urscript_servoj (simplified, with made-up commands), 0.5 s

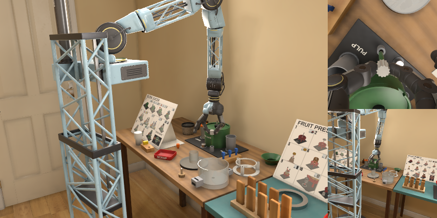R joints 26 66 15 108 -50 15 -87, 611 -126 135, -3 5 -100, -44 89 5, 15, tips 0 -20 175, 30 94 176, 0 19 177, -30 94 176. Torso joints 844. Camera -668 -1169 707, 64 73 -25, 74 -67 -5
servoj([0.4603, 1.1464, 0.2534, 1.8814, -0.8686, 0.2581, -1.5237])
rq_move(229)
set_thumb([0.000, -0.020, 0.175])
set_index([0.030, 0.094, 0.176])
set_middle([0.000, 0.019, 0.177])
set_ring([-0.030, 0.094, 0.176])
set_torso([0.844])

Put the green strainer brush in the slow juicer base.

servoj([0.4467, 1.1505, 0.2381, 1.8828, -0.8730, 0.2383, -1.5111])
rq_move(254)
set_thumb([0.000, -0.003, 0.168])
set_middle([0.000, -0.009, 0.165])
